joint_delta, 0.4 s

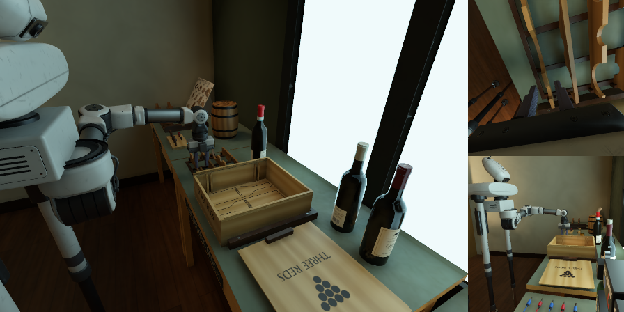R joints -95 101 95 95 79 84 -89, 598 402 83, 0 0 -100, 100 1 0, 34. Torso joints 554. Base. Camera 376 -508 576, 34 83 -44, 92 -38 1

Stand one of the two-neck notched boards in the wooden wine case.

R502498505496506495485500
